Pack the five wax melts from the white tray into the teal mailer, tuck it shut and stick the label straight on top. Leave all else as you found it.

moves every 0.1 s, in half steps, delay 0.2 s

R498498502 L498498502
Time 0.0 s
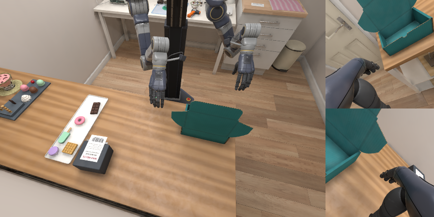C555 R494648372500600500491500400096t515488623i521606624m504606625r487607622l472604602e472653446 L592648399500600500509500600096t515512623i521394624m504394625r487393622l472396602e610651477

hold
R496494499498500500500
R490488497496500497500e489498494
R485482494492500497500e481496491
R479476489490500497500e475496489
R476468487488498496500e470494486
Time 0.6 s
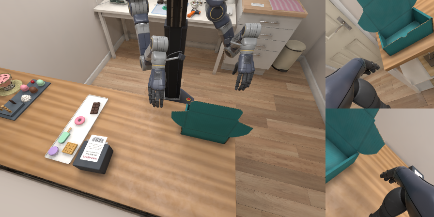C555 R492646371501600497491497400096t515488623i521606624m504606625r487607622l472604602e470653445 L592648399500600500509500600096t515512623i521394624m504394625r487393622l472396602e610651477

R469462488486498496500e462492485
R465460489486498498500e455490486
R461460489484498498500e447490487
R457458492484496498500e441488490
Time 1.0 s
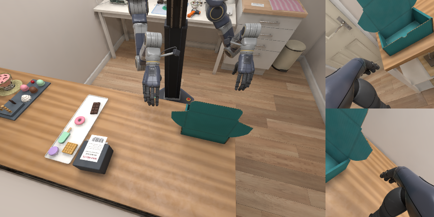C555 R486638367503599488492488401096t515488623i521606624m504606625r487607622l472604602e462651442 L592648399500600500509500600096t515512623i521394624m504394625r487393622l472396602e610651477

R454460498486496500500e434488495
R453464502486496502500e429486501
R453470508488494502500e425486506
R454474514490494503500e422486514
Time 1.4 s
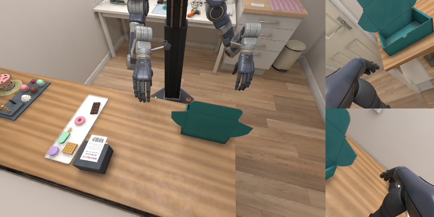C555 R476630365503597476495477403096t515488623i521606624m504606625r487607622l472604602e447648440 L592648399500600500509500600096t515512623i521394624m504394625r487393622l472396602e610651477

R453482520491494505500e423484520
R454492524495492505500e424484528
R458500529499492506500e425482534
R461506535501494504500e428480541
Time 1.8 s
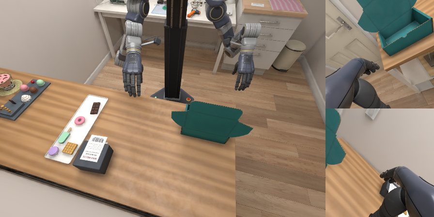C555 R466626368501595470501470405096t515488623i521606624m504606625r487607622l472604602e430645444 L592648399500600500509500600096t515512623i521394624m504394625r487393622l472396602e610651477

R463514539504496503500e433482548
R464520542506496503500e439482550
R468524542508496503500e447482552
R472526543510496501500e455482551
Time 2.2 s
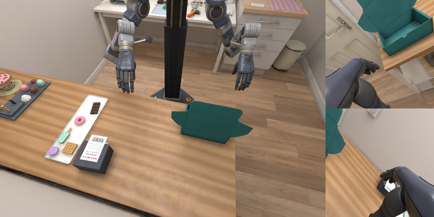C555 R458629376499596472506473404096t515488623i521606624m504606625r487607622l472604602e415641455 L592648399500600500509500600096t515512623i521394624m504394625r487393622l472396602e610651477

R476528543512496500500e461484549
R480526542510498497500e468486546
R485524538510498497500e474486541
R488520533510498499500e479488534
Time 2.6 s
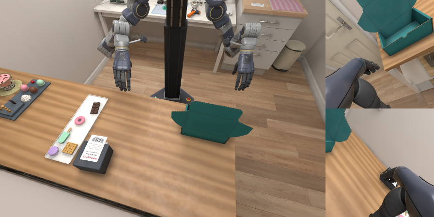C555 R452636385500598480508480402096t515488623i521606624m504606625r487607622l472604602e406638466 L592648399500600500509500600096t515512623i521394624m504394625r487393622l472396602e610651477

R490516527508500499500e484490526
R493512521e489494521
R496506514502500498500e496496512
hold
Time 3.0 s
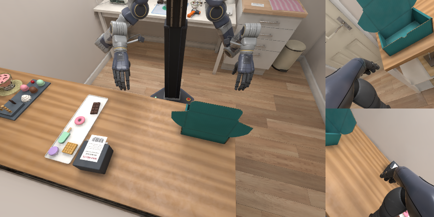C555 R450640391501599485509485401096t515488623i521606624m504606625r487607622l472604602e402636473 L592648399500600500509500600096t515512623i521394624m504394625r487393622l472396602e610651477

hold
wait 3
R499498504
hold
hold
